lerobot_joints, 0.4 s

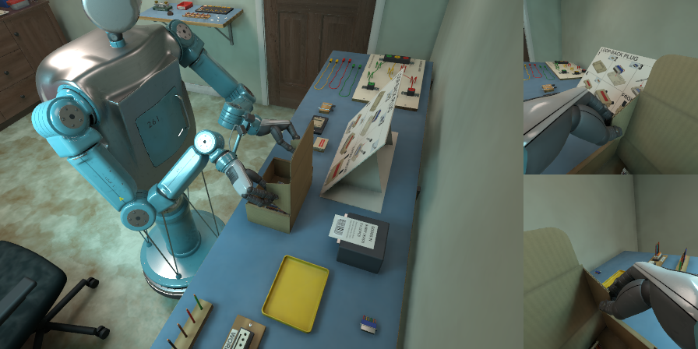R joints 29 6 -42 116 -35 -95 115, 543 -103 143, 74 30 -60, 39 -92 2, 0, tips 17 38 124, 21 55 127, 5 51 124. L joints 43 17 -58 116 -23 -103 132, 543 94 144, 74 -31 -60, -41 -91 -3, 0, tips 17 -38 124, 21 -54 126, 4 -51 124. Torso joints 297. Base. Camera 776 -613 783, -32 63 -71, 92 39 -6
{"right_j1.pos": 28.7, "right_j2.pos": 5.9, "right_j3.pos": -41.7, "right_j4.pos": 116.4, "right_j5.pos": -35.4, "right_j6.pos": -94.6, "right_j7.pos": 115.1, "right_grip.pos": 0, "right_thumb_x.pos": 17.3, "right_thumb_y.pos": 38.1, "right_thumb_z.pos": 124.3, "right_index_x.pos": 21.5, "right_index_y.pos": 54.9, "right_index_z.pos": 126.8, "right_middle_x.pos": 4.6, "right_middle_y.pos": 51.1, "right_middle_z.pos": 123.7, "left_j1.pos": 42.5, "left_j2.pos": 16.8, "left_j3.pos": -57.8, "left_j4.pos": 115.9, "left_j5.pos": -22.8, "left_j6.pos": -102.9, "left_j7.pos": 131.8, "left_grip.pos": 0, "left_thumb_x.pos": 16.9, "left_thumb_y.pos": -37.9, "left_thumb_z.pos": 124.1, "left_index_x.pos": 20.6, "left_index_y.pos": -53.8, "left_index_z.pos": 126.5, "left_middle_x.pos": 4.2, "left_middle_y.pos": -50.7, "left_middle_z.pos": 124.5, "t1.pos": 297.4, "forward.pos": 0.0, "left.pos": 0.0, "turn_left.pos": 0.0}

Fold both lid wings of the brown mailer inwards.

{"right_j1.pos": 20.8, "right_j2.pos": 10.6, "right_j3.pos": -48.1, "right_j4.pos": 114.2, "right_j5.pos": -49.8, "right_j6.pos": -82.4, "right_j7.pos": 131.0, "right_grip.pos": 0, "right_thumb_x.pos": 16.2, "right_thumb_y.pos": 48.1, "right_thumb_z.pos": 121.3, "right_index_x.pos": 20.4, "right_index_y.pos": 43.8, "right_index_z.pos": 122.9, "right_middle_x.pos": 4.6, "right_middle_y.pos": 51.1, "right_middle_z.pos": 124.7, "left_j1.pos": 37.1, "left_j2.pos": 20.1, "left_j3.pos": -66.6, "left_j4.pos": 113.5, "left_j5.pos": -38.9, "left_j6.pos": -95.3, "left_j7.pos": 144.9, "left_grip.pos": 0, "left_thumb_x.pos": 16.4, "left_thumb_y.pos": -48.1, "left_thumb_z.pos": 120.7, "left_index_x.pos": 20.0, "left_index_y.pos": -43.4, "left_index_z.pos": 122.7, "left_middle_x.pos": 4.2, "left_middle_y.pos": -49.9, "left_middle_z.pos": 124.2, "t1.pos": 297.4, "forward.pos": 0.0, "left.pos": 0.0, "turn_left.pos": 0.0}
